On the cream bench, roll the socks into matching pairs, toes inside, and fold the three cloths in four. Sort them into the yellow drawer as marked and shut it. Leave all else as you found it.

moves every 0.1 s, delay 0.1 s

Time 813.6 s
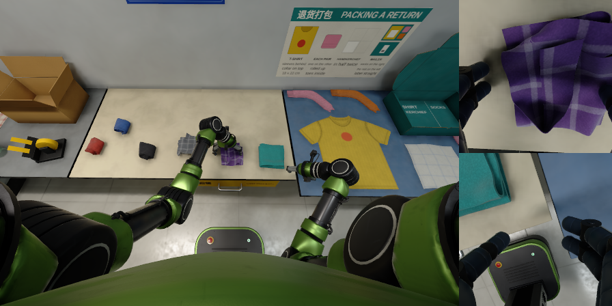C562 R581694327500596528596507474055t500464645i512536647m488536647e551654235 L499712363496600500599504490111t500572641i512444647m488444647e458648282 E500562

L495502500t500490503
L495502499t500493502
L495502499500500500500t500493501
L495502499t500493501
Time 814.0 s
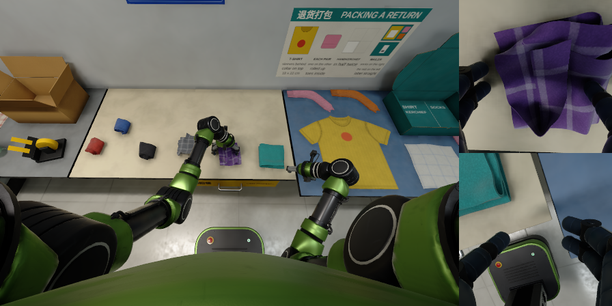C562 R581694327500596528596507474055t500464645i512536647m488536647e551654236 L498712364497600501599503490100t500561645i512443647m488444647e458648282 E500562

L495501499
L495501499t500495501
L495501499
L495501499
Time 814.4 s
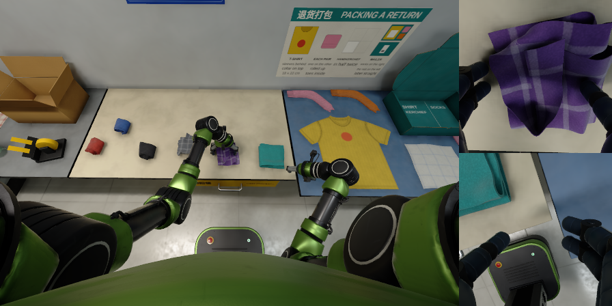C562 R581694327500596528596507474055t500464645i512536647m488536647e551654236 L496712364498600500599502490096t500557646i512443647m488444647e457648282 E500562

L495501499
L495502499500500500500
L495502499
L495501499t500499500
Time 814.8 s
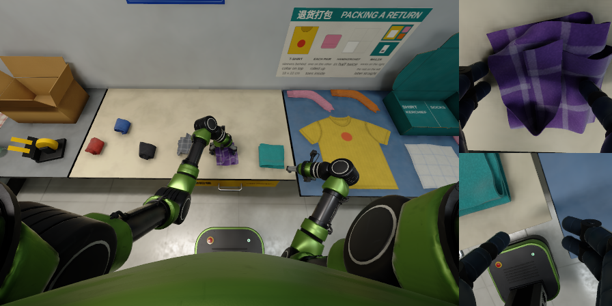C562 R581694327500596528596507474055t500464645i512536647m488536647e551654236 L495712364498600501599502490096t500556646i512443647m488444647e457648282 E500562

L495501499
L495501499
L495501499
L495501499t500499500
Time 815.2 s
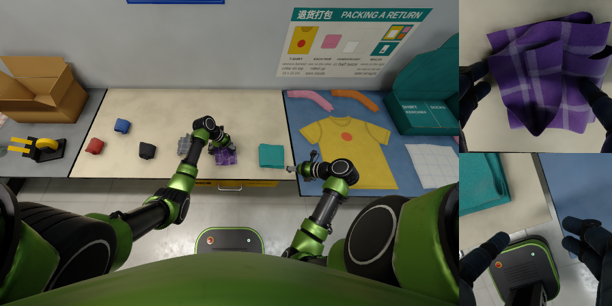C562 R581694327500596528596507474055t500464645i512536647m488536647e551654236 L494712364499600501599501490096t500557646i512443647m488444647e456648282 E500562

L495501499t500500501
L495502499t500501500
hold
Lt500499500
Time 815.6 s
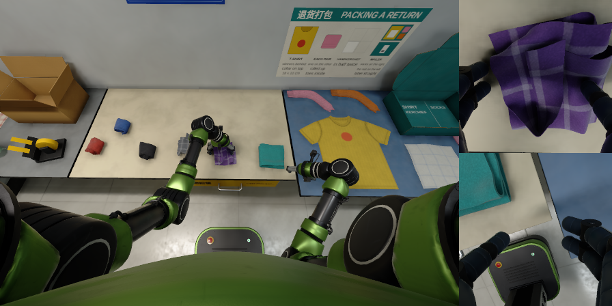C562 R581694327500596528596507474055t500464645i512536647m488536647e551654236 L492712364499600501599501490098t500559646i512443647m488444647e456648282 E500562

L498501499
hold
hold
Lt500497501
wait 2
L500493497500501500500t500491500i500508500m500507500
L500485496499501499500t500488500i500511500m500511500
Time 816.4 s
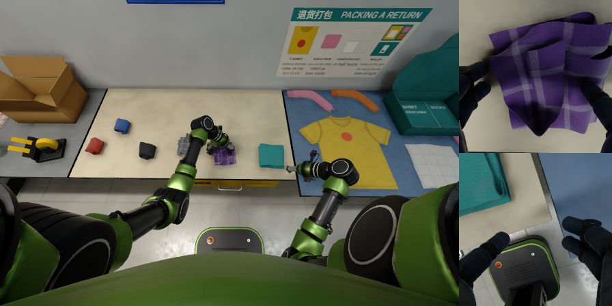C562 R581694327500596528596507474055t500464645i512536647m488536647e551654236 L492712364499600500599501490097t500558646i512443647m488444647e456648282 E500562

L501478496499501498500t500489500i500511500
L501477496t500489500i500511500m500511500
L501483496500501498500t500489500i500512500m500511500
L501491496500500497500t500499500i500501500m500500499
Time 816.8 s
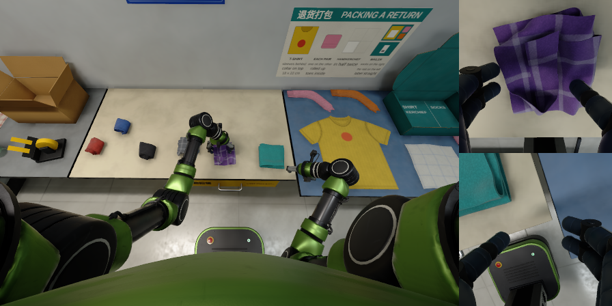C562 R581694327500596528596507474055t500464645i512536647m488536647e551654235 L492705363500600500599499489070t500544646i512456647m488456647e455649281 E500562

L501497496500500497500t500493499i500505499m500505499
L501499496500501497500t500497500i500503500m500503500
L501500496499501497500t500495500i500505500m500505500
L500500496499501497500t500498500i500501500m500501500
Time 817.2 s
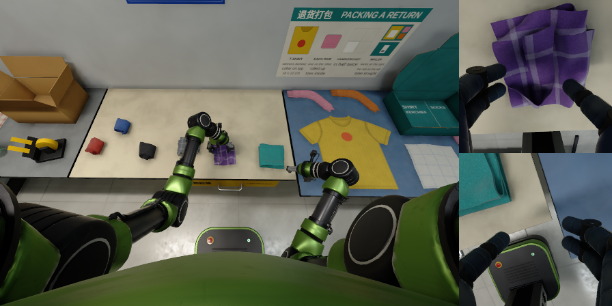C562 R581694327500596528596507474055t500464645i512536647m488536647e551654235 L493704362504600500599496488059t500538645i512462646m488462646e455649280 E500562

L500500496499500497500t500492498i500506499m500506499
L500499496500500497500t500499500i500502500m500502500
L501499496500501497500t500495500i500504500m500504500
L501500496500501497500t500503501i500499501m500500501
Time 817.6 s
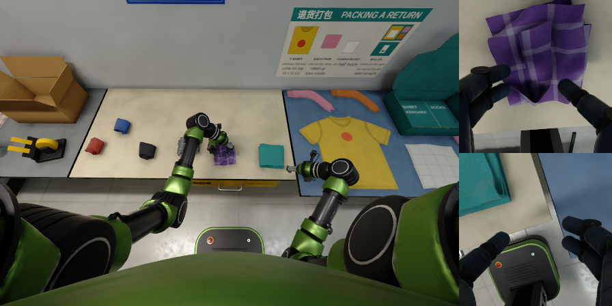C562 R581694327500596528596507474055t500464645i512536647m488536647e551654235 L493704361508600499599492488050t500533645i512466646m488465646e454649279 E500562

L501500496500501497500i500499500
L501500496500500497500m500499500
L501499496500500497500t500502500
L500499496
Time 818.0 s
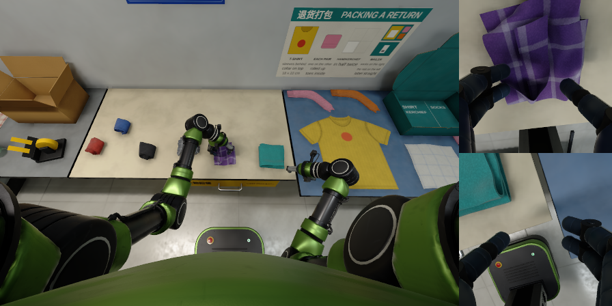C562 R581694327500596528596507474055t500464645i512536647m488536647e551654235 L494704360511599498598489487053t500535646i512465646m488465647e454650278 E500562

L500499497500501498500
hold
hold
hold
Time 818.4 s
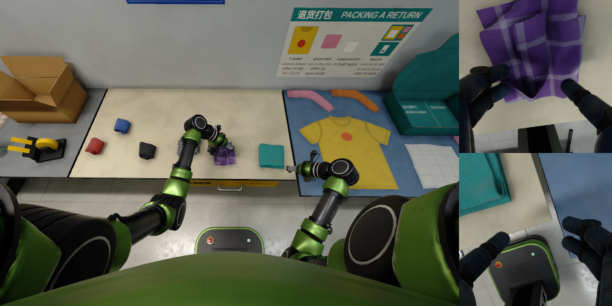C562 R581694327500596528596507474055t500464645i512536647m488536647e551654236 L494704359513599498598486486054t500536646i512465646m488465646e453650277 E500562

L500504499
L500508499
L500511499
L499512499
L499512499
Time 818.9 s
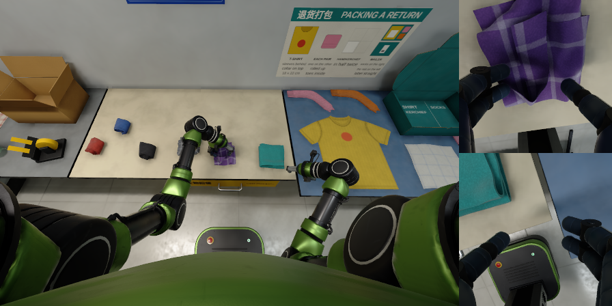C562 R581694327500596528596507474055t500464645i512536647m488536647e551654236 L494706359513599498598487486054t500536646i512465646m488465646e453650277 E500562

L499512499
hold
hold
L500500499
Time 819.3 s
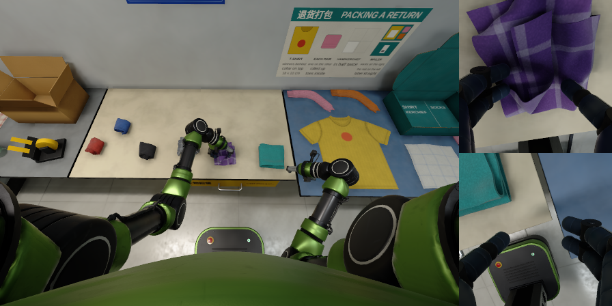C562 R581694327500596528596507474055t500464645i512536647m488536647e551654235 L494710359513599498598487486054t500536646i512465646m488465646e453650278 E500562

L500500499
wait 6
Lm500500501
L500501499
hold
L500500499
hold
Lm500499500
hold
hold
L499500499499500498500t500492500i500508500m500509500
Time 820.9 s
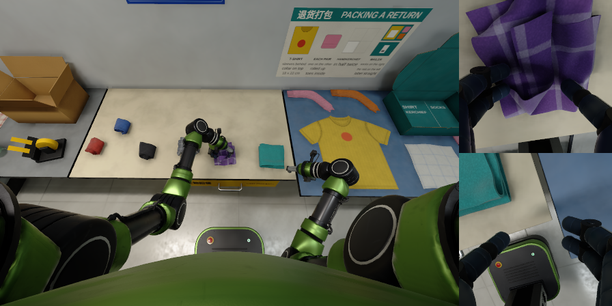C562 R581694327500596528596507474055t500464645i512536647m488536647e551654236 L494710359513599498598487486054t500536646i512465646m488465647e453650278 E500562

L497500500499499496500t500488500i500512500m500512500
L495500500499499494500t500488500i500512500m500512500
L494500500499499493500t500488500i500512500m500512500
L494500500499500494500t500488500i500512500m500512500
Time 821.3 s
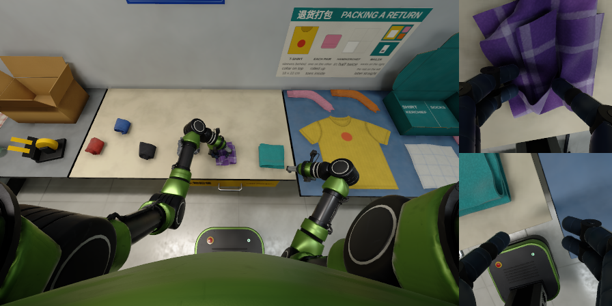C562 R581694327500596528596507474055t500464645i512536647m488536647e551654236 L493711359518598497598482487032t500525646i512476646m488476647e453650278 E500562

L495501500499500494500t500497499i500502499m500502499
L495501500500500494500t500491497i500507498m500507498
L495501500499500494500t500486494i500511496m500511496
L495501499499500494500t500484495i500512497m500512497
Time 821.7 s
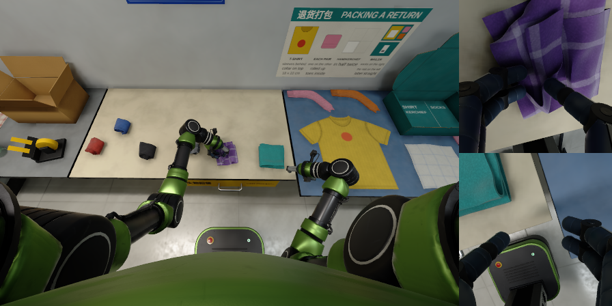C562 R581694327500596528596507474055t500464645i512536647m488536647e551654235 L491711359525597496596475487014t500515644i512484645m488484645e451650278 E500562

L495501500499500494500t500490496
L496501500500500493500t500495499i500505499m500505499
L496502500500500494500m500503500
L496502500499500494500t500500501i500501500m500501500
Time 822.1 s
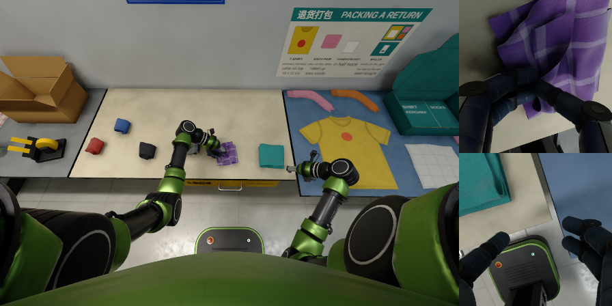C562 R581694327500596528596507474055t500464645i512536647m488536647e551654235 L490711359533594495594467487000t500504640i512494643m488494643e450650279 E500562

L496502499499500494500t500502502i500499501m500500501
L496502499499500494500t500503502i500498501m500498501
L496502499500500494500t500504503i500497502m500497502
L497502499500500496500t500504502
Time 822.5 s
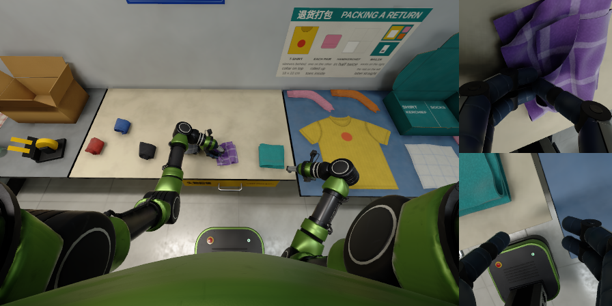C562 R581694327500596528596507474055t500464645i512536647m488536647e551654235 L489712360539592494591460488000t500506642i512493644m488494644e449649280 E500562

L498502499
Lt500502501
Li500496502m500496502
Lt500501501
Li500495503
hold
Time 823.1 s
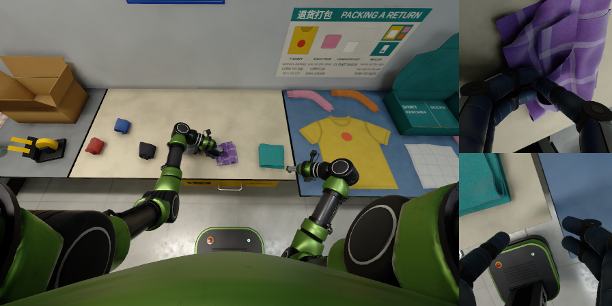C562 R581694327500596528596507474055t500464645i512536647m488536647e551654236 L488712360542591494590458488000t500510645i512495644m488495644e448649281 E500562

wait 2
L503495499t500503501i500493503m500493503
L505487499500500502500t500512501i500484503m500484503
L506483499500500503500t500523500i500475502m500475502
L506483498500500503500t500524500i500475501m500475501
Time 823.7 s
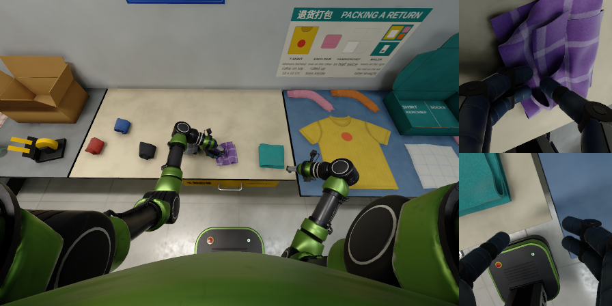C562 R581694327500596528596507474055t500464645i512536647m488536647e551654235 L490710360541591494590459488013t500516646i512486647m488486647e448649280 E500562

L505485498500500503500i500483500
L504487498
L504491499501500503500
L504495499
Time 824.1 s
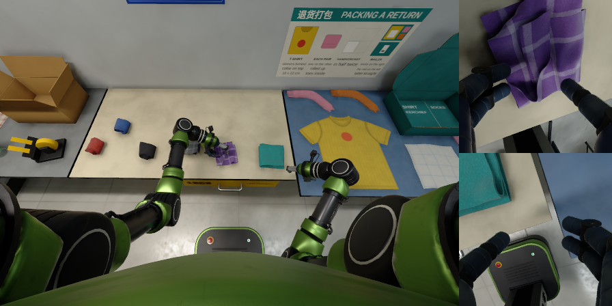C562 R581694327500596528596507474055t500464645i512536647m488536647e551654236 L491705359538592494592462488054t500536646i512465647m488465647e449650279 E500562

L504498499501500503500
L504498499500500503500
L504498498500500503500
L504498499500500503500
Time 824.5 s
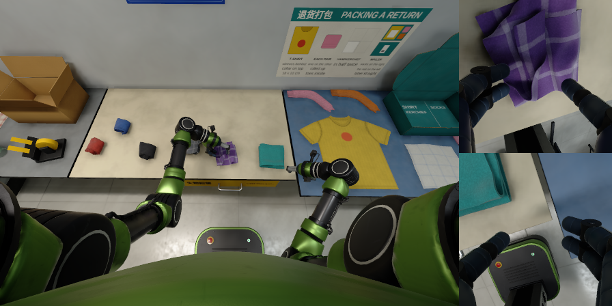C562 R581694327500596528596507474055t500464645i512536647m488536647e551654235 L493704359534594495593465488055t500537646i512465647m488465647e450650278 E500562

L504499498
L504499499501500502500
L504499498501500503500
L504499499501500503500
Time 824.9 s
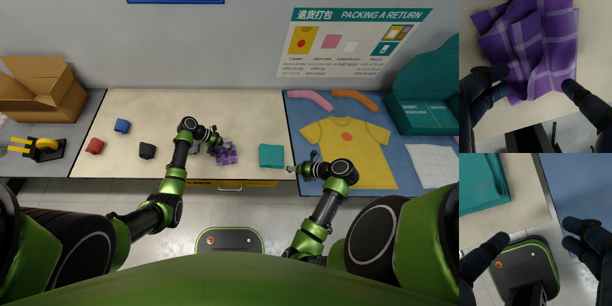C562 R581694327500596528596507474055t500464645i512536647m488536647e551654235 L494704359531595495594468487055t500537646i512465647m488465647e451650278 E500562

L504499498500500503500
L504499499500500503500
L503499499501500503500
hold
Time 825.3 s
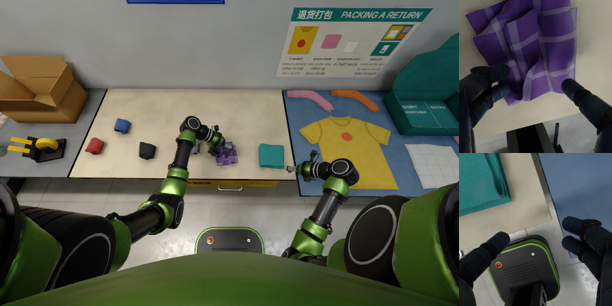C562 R581694327500596528596507474055t500464645i512536647m488536647e551654235 L495704359528596496595472487055t500537646i512465647m488465647e452650278 E500562

L501499499500500501500
L500499499500500501500
hold
hold
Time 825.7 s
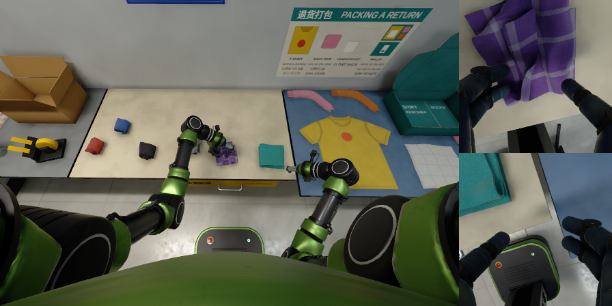C562 R581694327500596528596507474055t500464645i512536647m488536647e551654235 L496704359526596496596474487055t500537646i512465647m488465647e452650278 E500562

hold
L500497499500500503500
L500495499501500506500
L500491499502500511500
L500490498502500515500
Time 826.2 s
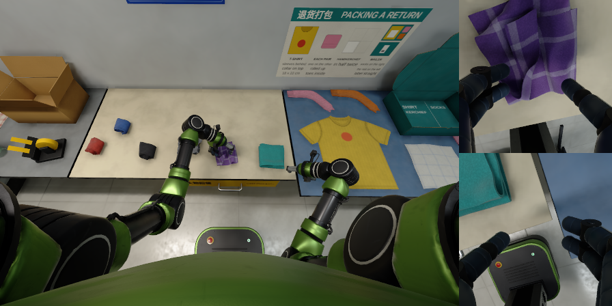C562 R581694327500596528596507474055t500464645i512536647m488536647e551654235 L496703359521598497597478487055t500537646i512465647m488465647e453650278 E500562

L500491498502500518500
L499495497503500520500
L498500496503500521500
L497504496503500521500
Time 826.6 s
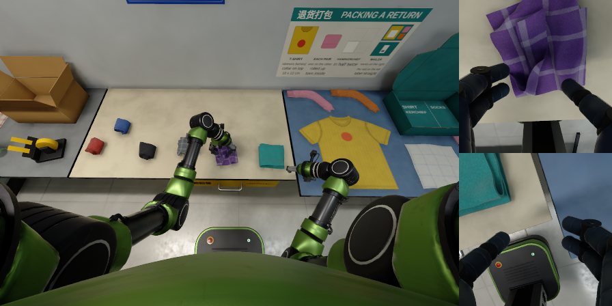C562 R581694327500596528596507474055t500464645i512536647m488536647e551654235 L495701358499600500599500487055t500537646i512465647m488464647e455650278 E500562

L497507496503500521500
L497509496503500519500
L497510497502501515500
L497511499501501509500
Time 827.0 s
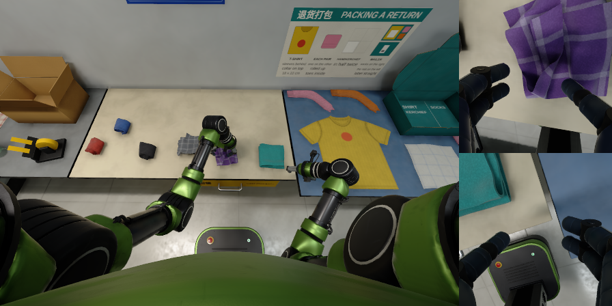C562 R581694327500596528596507474055t500464645i512536647m488536647e551654235 L493703357475597503596525487055t500537646i512465647m488464647e459650277 E500562

L496510501501500506500
L495510503
L495506506501500502500
L495503509
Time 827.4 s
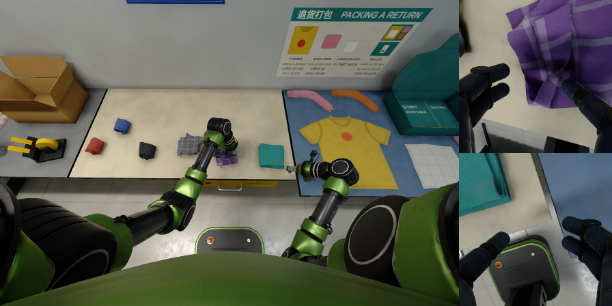C562 R581694327500596528596507474055t500464645i512536647m488536647e551654235 L492707358468595504594532487055t500537646i512465647m488464647e460649278 E500562

L495500510500500501500
L495500511500500501500
L495499511
L495499511
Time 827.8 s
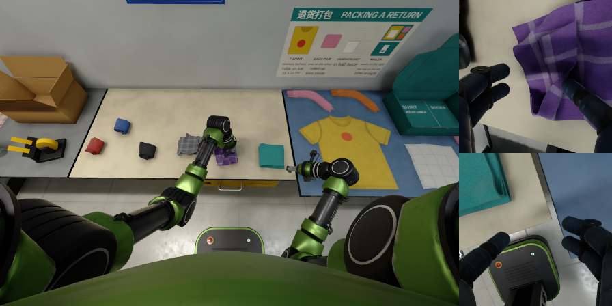C562 R581694327500596528596507474055t500464645i512536647m488536647e551654235 L490708362467594504593534487055t500537646i512465647m488464647e461648281 E500562

L495498511
L495498510
L495497510
L494497510
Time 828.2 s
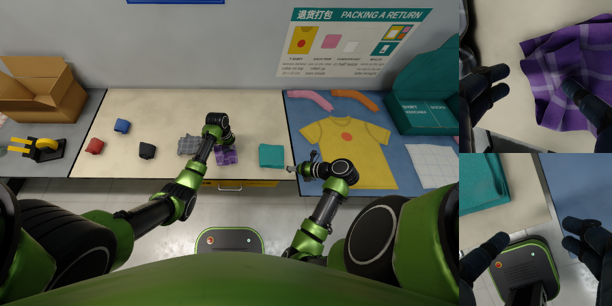C562 R581694327500596528596507474055t500464645i512536647m488536647e551654235 L489707366467594504593534487055t500537646i512465647m488464647e461646284 E500562

L493496508
L492495507
L491494506
L490494505
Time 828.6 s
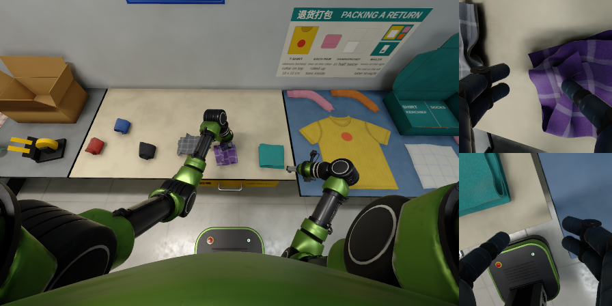C562 R581694327500596528596507474055t500464645i512536647m488536647e551654235 L486706369467594504593534487055t500537646i512465647m488464647e461645287 E500562

L489495504
L489496502
L488497501500500499500
L487498499
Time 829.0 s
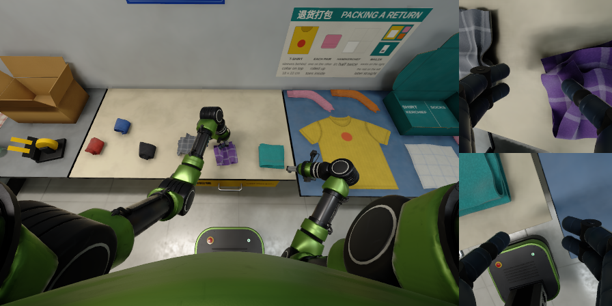C562 R581694327500596528596507474055t500464645i512536647m488536647e551654235 L483705371467594504593533487055t500537646i512465647m488464647e460645288 E500562

L486499499500500498500
L487499499500500498500
L487497499500500498500
L488495499500500497500
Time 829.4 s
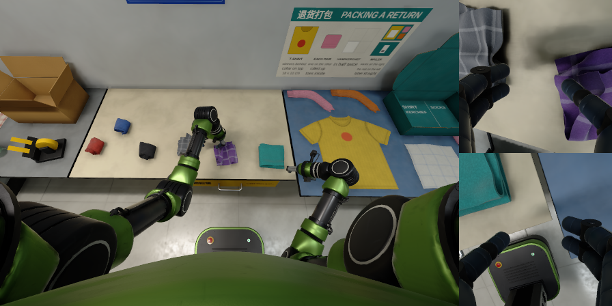C562 R581694327500596528596507474055t500464645i512536647m488536647e551654235 L478704371469595504594531487055t500537646i512465647m488464647e458646287 E500562

L489493499499500497500
L490492499499500496500
L492490499499500496500
L492489499500500496500
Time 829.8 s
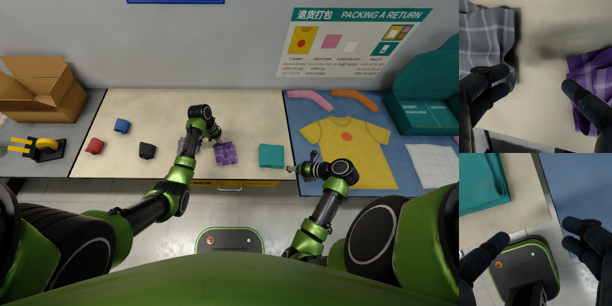C562 R581694327500596528596507474055t500464645i512536647m488536647e551654235 L475702371473596503595527487055t500537646i512465647m488464647e456646287 E500562

L491489499500500496500
L492490499500500496500
L493491499499500497500
L495493499499500497500
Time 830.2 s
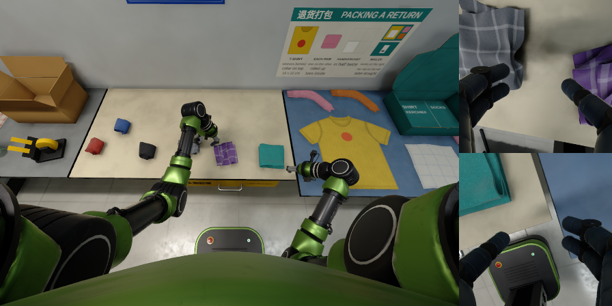C562 R581694327500596528596507474055t500464645i512536647m488536647e551654235 L472699371478597503597522487055t500537646i512465647m488464647e454647286 E500562

hold
hold
L499499499
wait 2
L504499499500498499500t500491500i500509500m500509500
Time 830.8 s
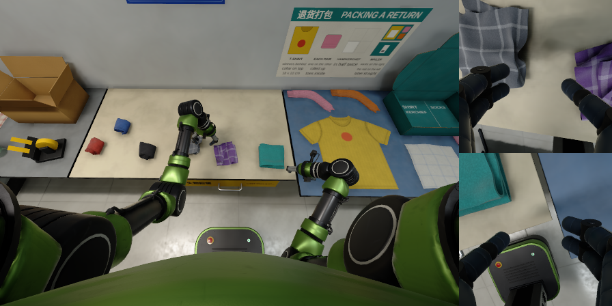C562 R581694327500596528596507474055t500464645i512536647m488536647e551654235 L471697371480598502597520486055t500537646i512465647m488464647e453646287 E500562

L510500500500495498500t500488500i500512500m500512500
L517500500500492496500t500494500i500504500m500504500
L522501500501489494500t500494499i500505499m500505499
L525501500501488493500i500504499m500504499
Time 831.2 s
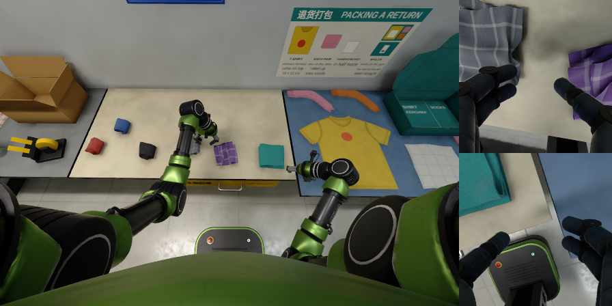C562 R581694327500596528596507474055t500464645i512536647m488536647e551654235 L474698371482598501598518491038t500528646i512473647m488473647e454646287 E500562

L526501500501488493500t500494499i500506499m500506499
L526501501501488493500t500490497i500509498m500509498
L526501500501488493500t500499500i500501500m500501500
L526501500500487493500t500502501
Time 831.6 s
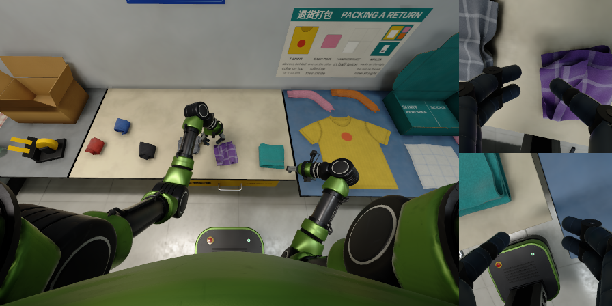C562 R581694327500596528596507474055t500464645i512536647m488536647e551654235 L483698371490599500599510506027t500522645i512478646m488478646e455647286 E500562

L524501500500488493500
L521501500501490494500
L516501500501492495500
L509500500
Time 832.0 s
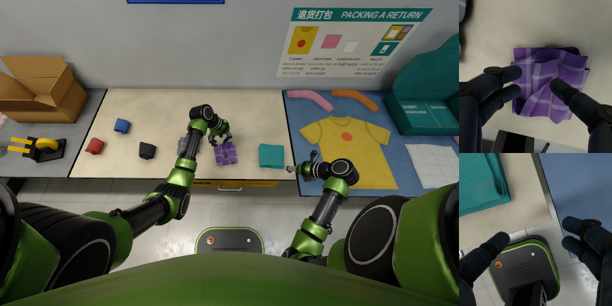C562 R581694327500596528596507474055t500464645i512536647m488536647e551654235 L492699372498600499598502520029t500524645i512478646m488477646e457647285 E500562

hold
hold
hold
L500501496t500505500i500495500m500495500
L500501493t500506500i500494500m500494500
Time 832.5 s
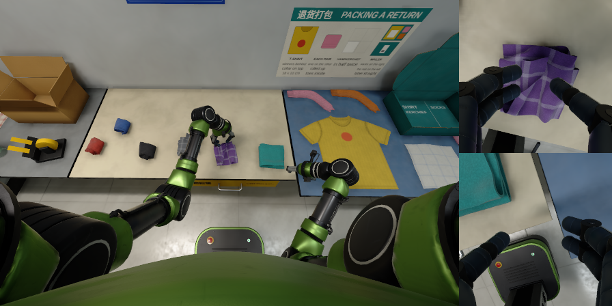C562 R581694327500596528596507474055t500464645i512536647m488536647e551654235 L495699372500600499597500524030t500524646i512477646m488477646e457647284 E500562

L499503489
L499503486i500497500
L498504484
L499504484
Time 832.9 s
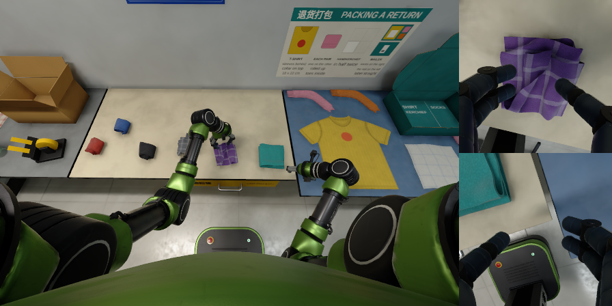C562 R581694327500596528596507474055t500464645i512536647m488536647e551654235 L495700368500600500597500524041t500530646i512472646m488471646e456648281 E500562

L499505484
L499505484
L499506485
L499508486
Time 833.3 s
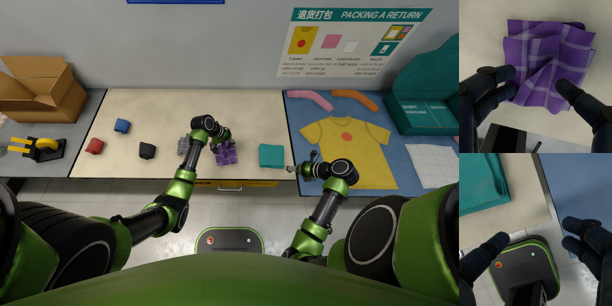C562 R581694327500596528596507474055t500464645i512536647m488536647e551654235 L495702363500600500597500524041t500530646i512472646m488471646e455650276 E500562

L499511490
L499514494
L499515497
L499515498
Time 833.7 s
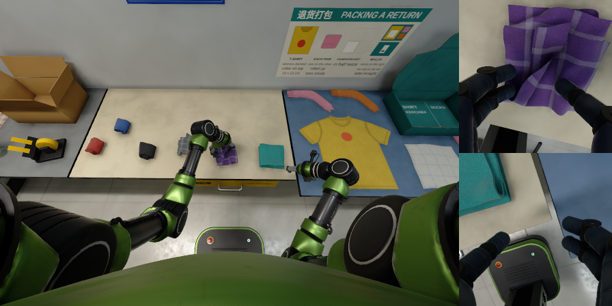C562 R581694327500596528596507474055t500464645i512536647m488536647e551654236 L494706360500600499597500524041t500530646i512472646m488471646e455652273 E500562

L499513499
L499510499
hold
hold
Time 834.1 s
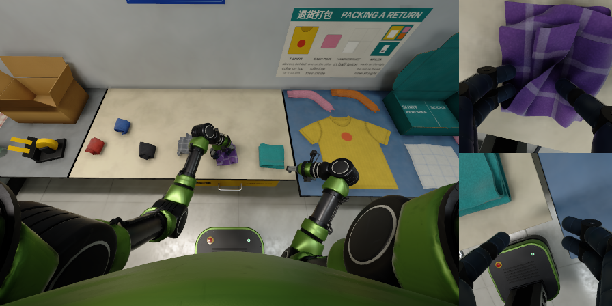C562 R581694327500596528596507474055t500464645i512536647m488536647e551654236 L494711360500600499597500524041t500530646i512472646m488471646e454652272 E500562

hold
Lt500496500i500504500m500504500
Lt500495500
L500500499t500495500i500504500m500504500
Lt500495500i500504500m500504500
Lt500495500i500504500m500504500
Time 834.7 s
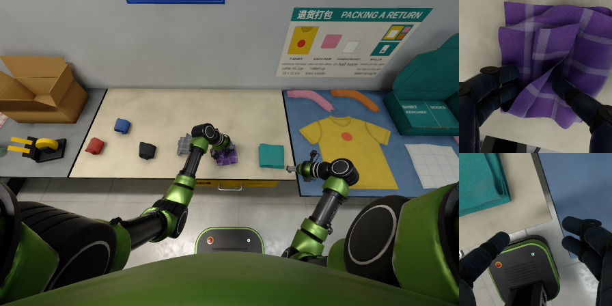C562 R581694327500596528596507474055t500464645i512536647m488536647e551654236 L494711360500600500597500524034t500526646i512475646m488475646e454652272 E500562

Lt500495500i500504500m500504500
Lt500495500i500504500m500504500
Lt500495500i500504500m500504500
Lt500495500i500504500m500504500
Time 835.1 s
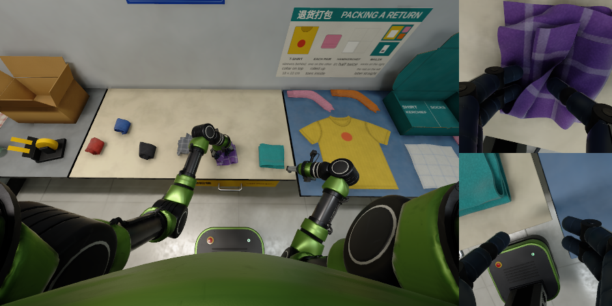C562 R581694327500596528596507474055t500464645i512536647m488536647e551654236 L494711360500600500597500524024t500520646i512479646m488479646e454652272 E500562

Lt500495500i500504500m500504500
Lt500495500i500504500m500504500
Lt500495500i500504500m500504500
Lt500495500i500504500m500504500
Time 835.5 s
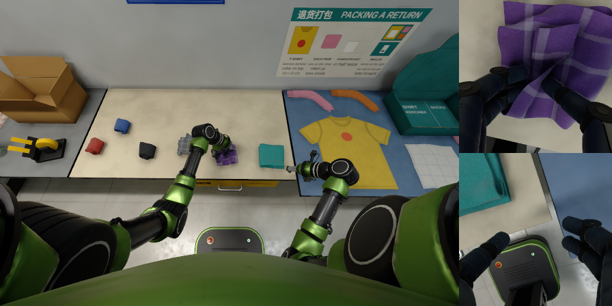C562 R581694327500596528596507474055t500464645i512536647m488536647e551654236 L494711360500600500597500524014t500514646i512484646m488483646e454652272 E500562

Lt500495500i500504500m500504500
Lt500495500i500504500m500504500
Lt500495500i500504500m500504500
Lt500495500i500504500m500504500
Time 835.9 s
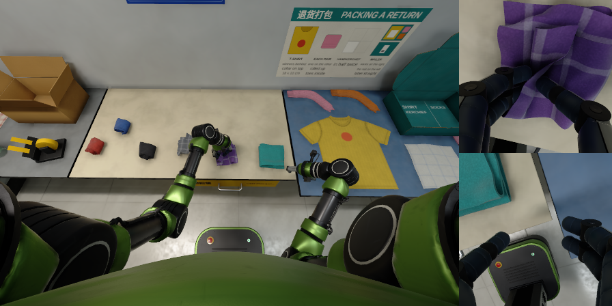C562 R581694327500596528596507474055t500464645i512536647m488536647e551654236 L494711360500600500597500524003t500508646i512488646m488488646e454652272 E500562

Lt500495500i500504500m500504500
Lt500495500i500505500m500504500
Lm500505500
Lt500498499i500506500m500506500
